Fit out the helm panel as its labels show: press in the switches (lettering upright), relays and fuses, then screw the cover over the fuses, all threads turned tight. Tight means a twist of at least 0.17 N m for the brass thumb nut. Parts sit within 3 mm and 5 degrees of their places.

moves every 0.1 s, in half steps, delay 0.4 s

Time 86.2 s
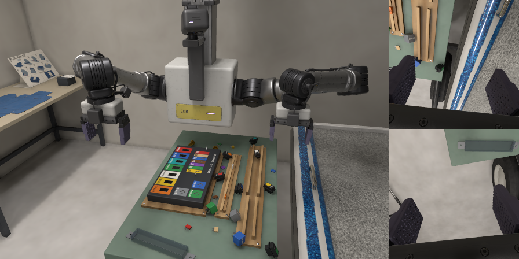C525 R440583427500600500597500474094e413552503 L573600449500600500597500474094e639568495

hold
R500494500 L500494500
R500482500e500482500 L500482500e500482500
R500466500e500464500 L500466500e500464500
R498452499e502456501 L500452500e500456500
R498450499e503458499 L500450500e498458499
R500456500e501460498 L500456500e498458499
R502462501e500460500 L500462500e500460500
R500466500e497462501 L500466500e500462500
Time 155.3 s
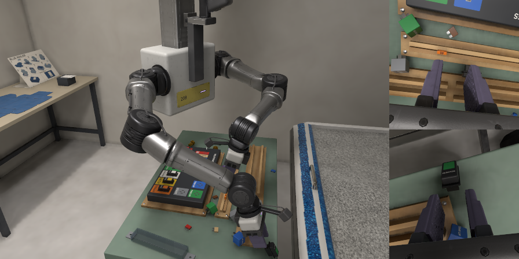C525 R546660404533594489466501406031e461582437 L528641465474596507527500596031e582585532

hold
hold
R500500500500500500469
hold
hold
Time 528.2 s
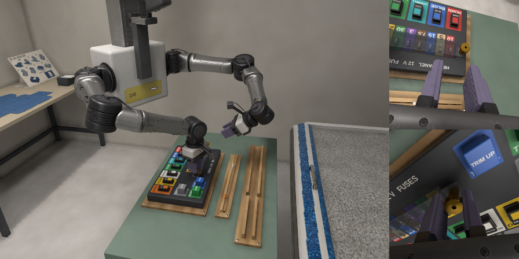C525 R500653490500600500430500429022e429578460 L531629524425558532531489594030e560577587

R500500500501610498500
R500500500500586500500
R500500500500542500500
hold
hold
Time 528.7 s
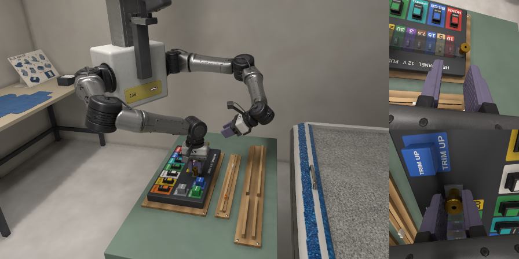C525 R500653490500600500403500526022e429578460 L531629524425559532531489594030e560577587

R500500500500498500510
hold
R500500500500500500500
hold
hold
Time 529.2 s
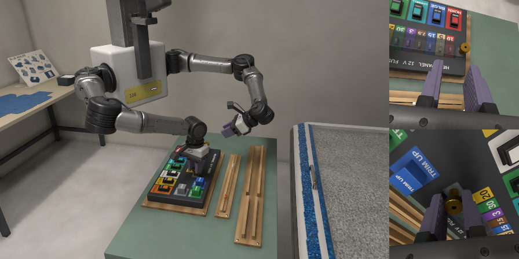C525 R500653490500600500421500561022e429579460 L531629524425559532531489594030e560577587

hold
R500500500500492500500
R500500500500454500500
R500500500500412500500e500496500
R500500500500392500500
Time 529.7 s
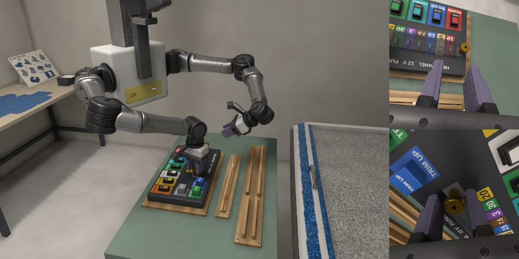C525 R500653490500600500421500561032e429579460 L531629524425559532531489594030e560577587

R500500500500388500500
R500500500500390500500e503492499
R500500500500390500500
R500500500500388500500
R499500502500390500500
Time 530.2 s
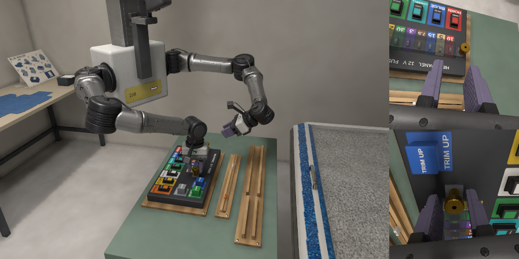C525 R500653490500600500400500499032e429578460 L531629524425559532531489594030e560577587

R500500500500390500500
R500500500500390500500e503496499
R500500500500388500500
R502500501501388498500
R500500500500390500500e503498499
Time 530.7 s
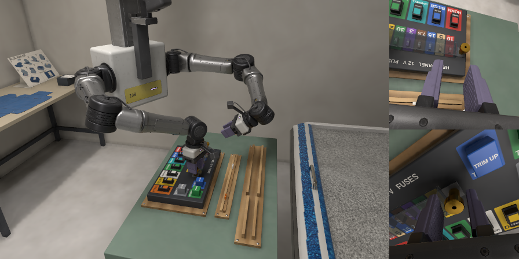C525 R500653490500600500452500412032e429578460 L531629524425559532531489594030e560577587

R500500500500390500500
R500500500500388500500
R500502500500388500500e502494501 Le502500501
R500500500500388500500
R500498500500390500500
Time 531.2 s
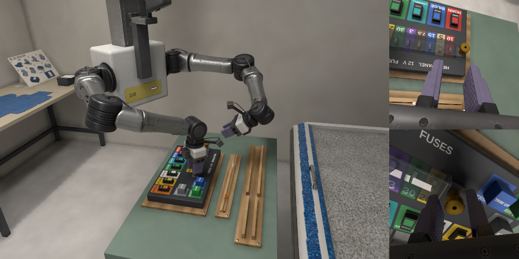C525 R500652490500600500552500415032e429577460 L531629524425558532531489594030e560577587

R500500500500390500500
R500500500500390500500
R500500500500390500500e502496501
R500500500500388500500
R500500500500388500500
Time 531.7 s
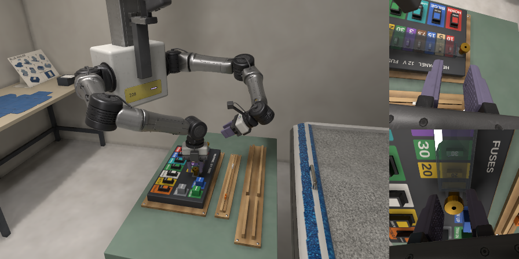C525 R500653490500600500600500504032e430576460 L531629524425559532531489594030e560577587

R500500500500390500500
R500500500500390500500e502496501
R500500500500396500495
R500500500500436500500
R500500500500478500500
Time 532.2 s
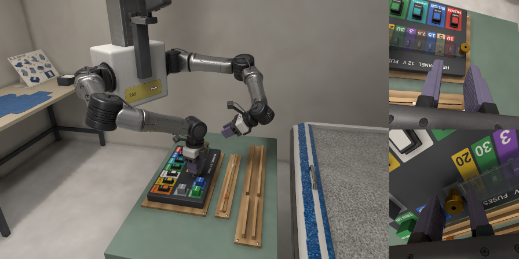C525 R500653490500600500545500589032e430576460 L531629524425559532531489594030e560577587

hold
R500500500500500500495
hold
R500500500500500500495
hold
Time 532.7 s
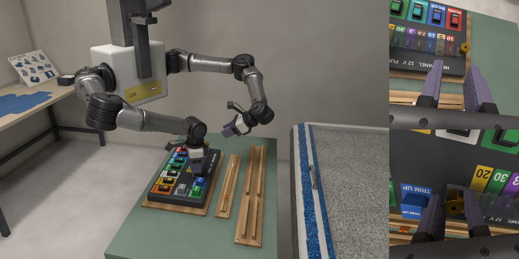C525 R500653490500600500487500599027e430576460 L531629524425559532531489594030e560577587

R500500500500508500495
R500500500500548500500
R500500500500590500500
R500500500500608500500e502496501
R500500500500610500504
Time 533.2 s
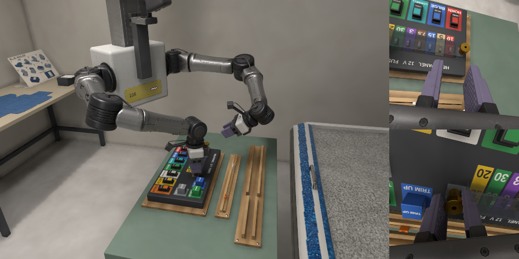C525 R500653490500600500487500599023e430576460 L531629524425559532531489594030e560577587

R500500500500610500500
R500500500500610500500
R500500500500612500500
R500500500500612500500e500498500
R500500500500612500500
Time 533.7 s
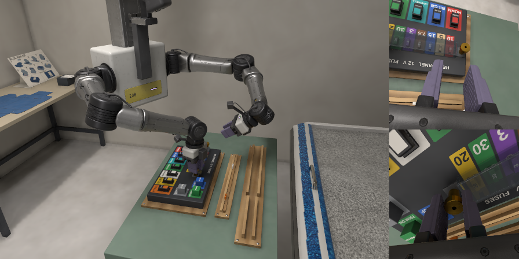C525 R500653490500600500568500574022e430576460 L531629524425559532531489594030e560577587

R502500501500612500500
R500500500500612500500e499498502
R500500500500610500500
R500500500500610500500
R502500501500612500500
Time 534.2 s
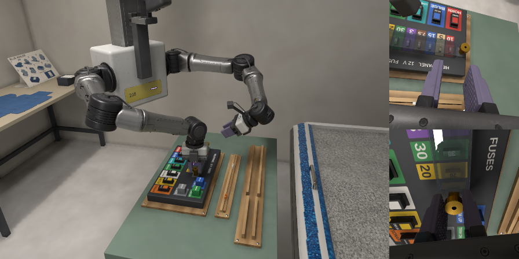C525 R500653490500600500597500477022e429576460 L531629524425558532531489594030e560577587

R502500501500610500500e501500498
R502500501501610498500
R500500500501612498500
R500500500500612500500e498500499
R502500501500610500500
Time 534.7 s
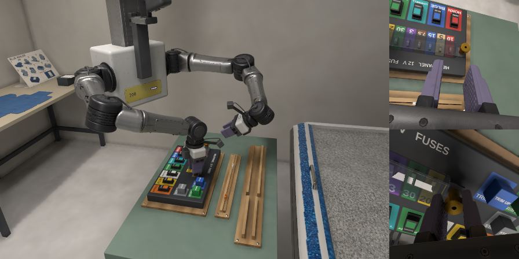C525 R500653490500600500528500404022e429577460 L531629524425558532531489594030e560577587

R502500501500610500500
R502500501500612500500e498498499
R500500500501612498500
R500500500501612498500
R500500500500610500500e498498499
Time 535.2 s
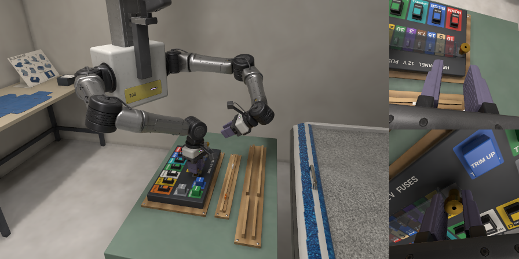C525 R500653490500600500430500429022e429578460 L531629524425558532531489594030e560577587

R502500501500610500500
R502500501500604500500
R500500500501564498500
R500500500501522498500
hold
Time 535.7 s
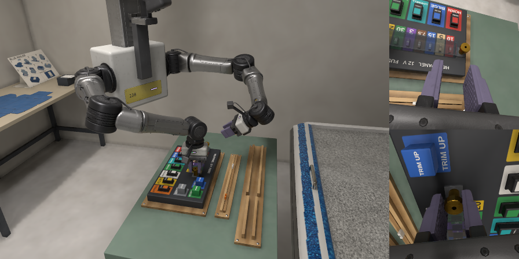C525 R500653490500600500403500526022e429578460 L531629524425559532531489594030e560577587

R500500500500500500500
R500500500500500500510
hold
hold
hold
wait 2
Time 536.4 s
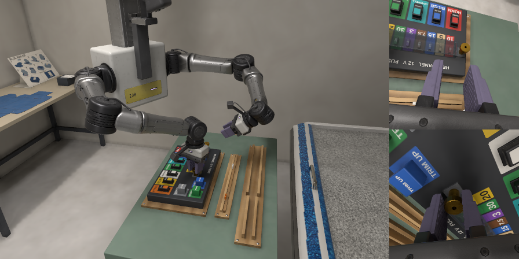C525 R500653490500600500421500561022e429579460 L531629524425559532531489594030e560577587

R500500500500492500500
R500500500500452500500
R500500500500410500500
R500500500500392500500e504490501
R500500500500388500500
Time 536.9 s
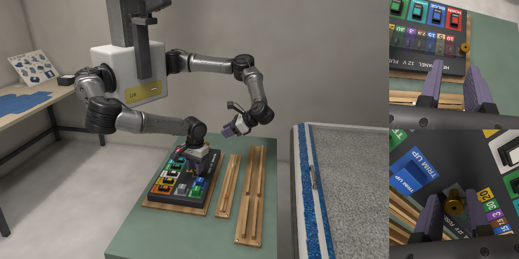C525 R500653490500600500420500560032e429579460 L531629524425559532531489594030e560577587

R502498501500388500500
R499500502500388500500
R499500502500388500500
R500500500500388500500
R501500498500386500500e503496499
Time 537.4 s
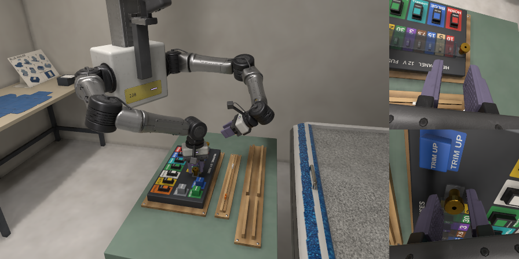C525 R500653490500600500403500477032e429577460 L531629524425559532531489594030e560577587

R500500500500386500500
R500500500500388500500
R500500500500388500500e500496500
R500500500501388498500
R502500501501388498500
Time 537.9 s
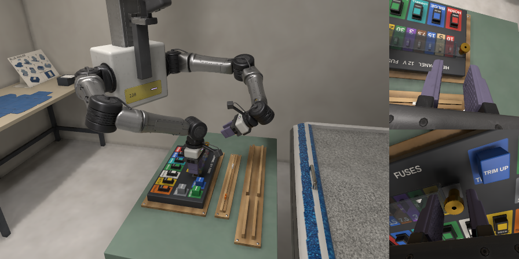C525 R500653490500600500474500404032e429578460 L531629524425558532531489594030e560577587

R500502500500388500500e502494501 Le502500501
R500500500500386500500
R500498500500388500500
R500500500498388499500
R500500500498388499500
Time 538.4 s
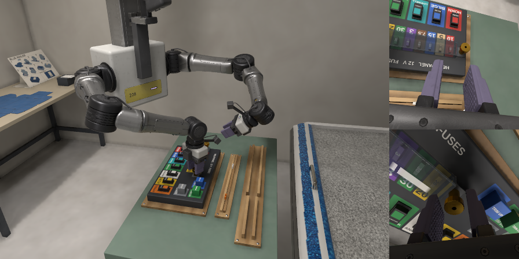C525 R500653490500600501572500430032e429577460 L531629524425558532531489594030e560577587

R500500500500388500500e503496502
R500500500500388500500
R500500500500396500495
R500500500500436500500
R500500500500478500500
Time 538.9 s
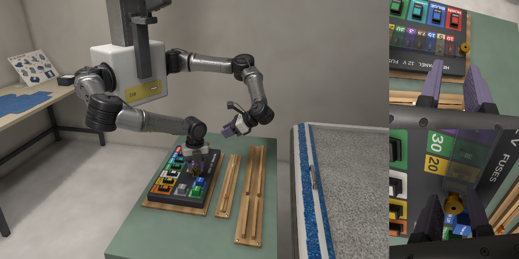C525 R500653490501600500595500530032e429577460 L531629524425558532531489594030e560577587

R500500500500496500495
hold
R500500500500500500495
hold
R500500500500502500495
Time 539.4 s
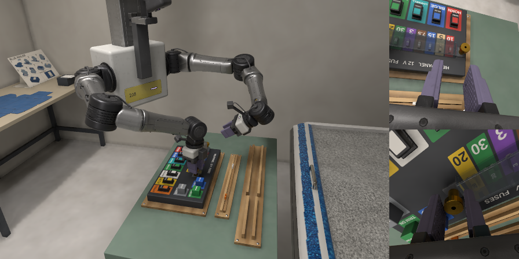C525 R500653490500600500561500579024e429576460 L531629524425559532531489594030e560577587

R500500500500508500500
R500500500500546500500
R500500500500588500500e502498501
R500500500500608500504
R500500500500610500500
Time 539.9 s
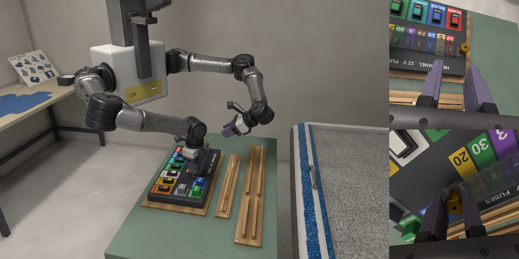C525 R500653490500600500562500579023e429576460 L531629524425559532531489594030e560577587

R500500500500610500500e502496501
R500500500502610501500
R500500500502610501500
R502500501500610500500
R500500500500610500500
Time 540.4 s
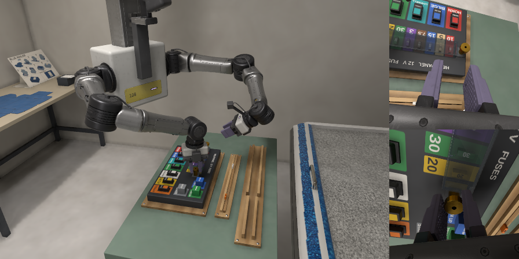C525 R500653490500600500600500504022e429577460 L531629524425559532531489594030e560577587

R500500500500610500500
R500500500500610500500e500500500
R502500501500610500500
R502500501500610500500e503500499
R500500500500610500500
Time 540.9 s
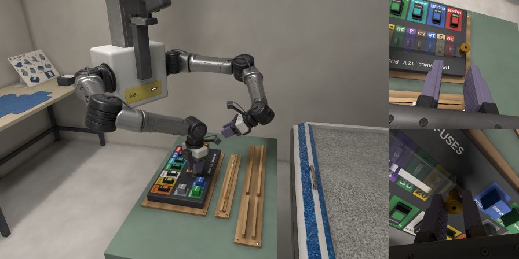C525 R500653490500600500553500415022e429577460 L531629524425559532531489594030e560577587

R500500500500610500500e501500498
R500500500500612500500
R502500501500610500500
R502500501501604498500e498498499
R500500500501564498500
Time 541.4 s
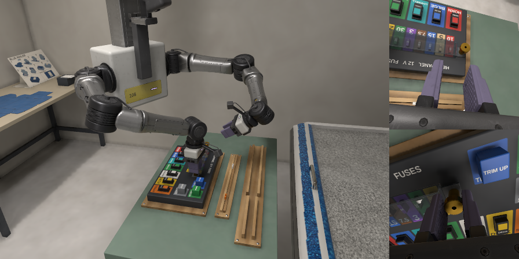C525 R500653490500600500453500412022e429578460 L531629524425558532531489594030e560577587

R500500500500524500500
hold
hold
R500500500502546501500
R500500500502584501500
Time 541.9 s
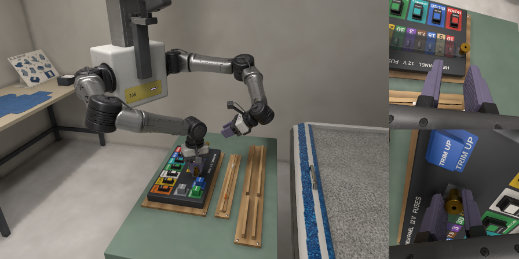C525 R500653490500600500404500471023e429577460 L531629524425559532531489594030e560577587

R500500500500562500504
R500500500500524500504
hold
hold
hold
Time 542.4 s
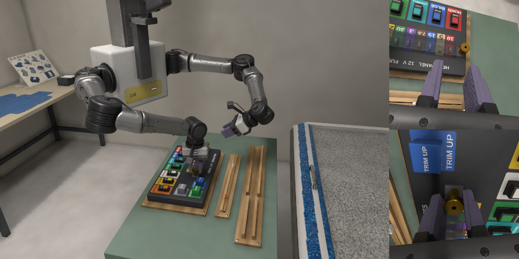C525 R500653490500600500400500508025e429578460 L531629524425559532531489594030e560577587

hold
hold
R500500500500500500511
hold
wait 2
R500494500 L489498502497500498540
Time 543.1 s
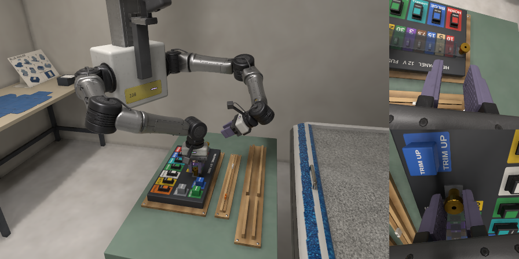C525 R500653490500600500401500512028e429578460 L531629524425559532531489594030e560577587

R500482500 L468494505492500490540
R497464498497500501500 L444490511488498485540e508462520
R493448493494502501500 L422484515488496482540
R479436478488506504540 L408482518486496481540
R457428456479508505540e461436490 L407480517485498480540
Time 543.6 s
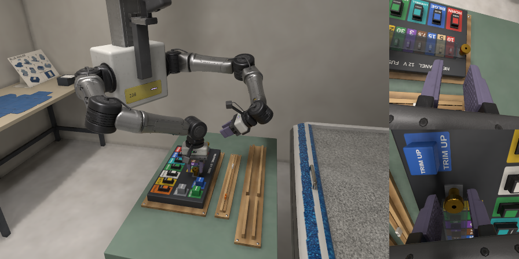C525 R500652490500600500401500512035e429578460 L529629524426560530531490595030e560577588

R438430441474510506540e449434490 L418482514486498481540
R429436430471512507540e437444489 L434486511488498485532
R434450436474510506540e441458491 L457492507492498490500
R449466451479508505536e453468495 L476494503496498492500
R466478468483506503500e472482498 L489496502
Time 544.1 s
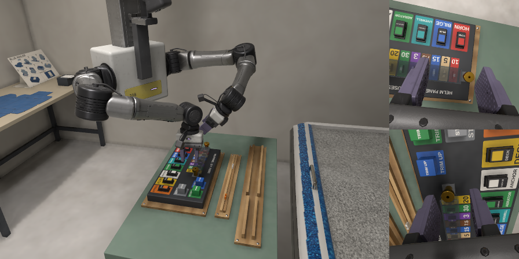C525 R493636483497599488401499517045e424567458 L507624529438576520528497596067e562565593

R482488480489506502500e484488499 L497500501498500499500
R491494492494504501500e497496501
Re502498501 L502500501
R498502499497500501500
hold
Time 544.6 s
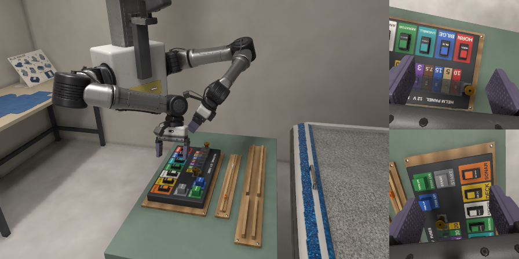C525 R479625469492595469403500525090e410557456 L498623530444582515526500597094e560558591

R500500500
hold
hold
hold
hold
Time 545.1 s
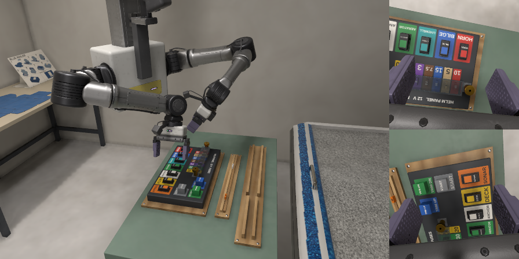C525 R478625468491594467403500526094e409556456 L498623530444582515526500597094e560558592

hold
hold
hold
hold
hold
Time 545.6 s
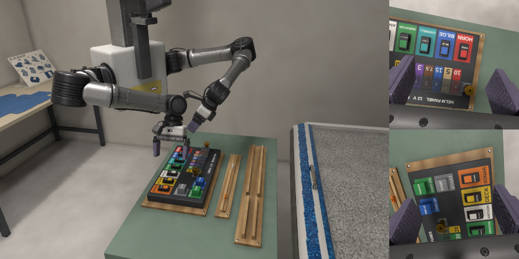C525 R478625468491594467403500526094e410556456 L498623530444582515526500597094e560558592

hold
hold
hold
hold
hold
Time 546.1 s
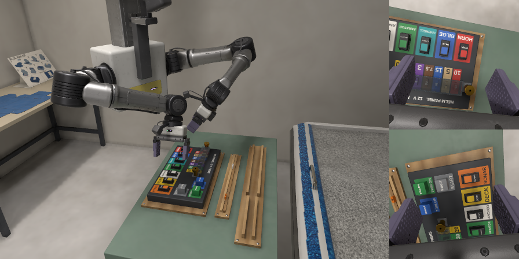C525 R478625468491594467403500526094e410556456 L498623530444582515526500597094e560558592

done
